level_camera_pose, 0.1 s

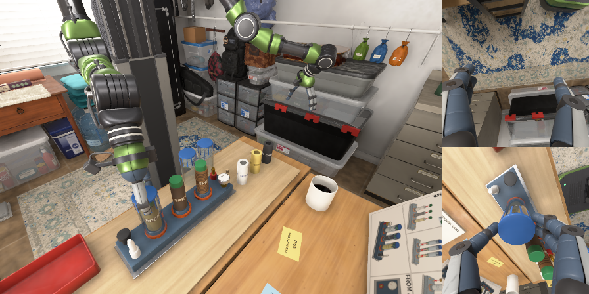R -177 367 308, 0 100 0, -37 0 93, 51, tips 0 -34 145, 12 35 146, -12 35 146. L 389 413 941, 0 100 0, -55 0 83, 126, tips 0 75 145, 12 -74 147, -12 -74 147. Base. Camera 1383, 0 59 81, 100 1 0
R456592327500600500463500593051t500500500i500500500m500500500 L597603485500600500445500583126t500500500i500500500m500500500 B500500500

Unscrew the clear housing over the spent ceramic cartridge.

R456592327500600500463500593057t500496500i500504500m500504500
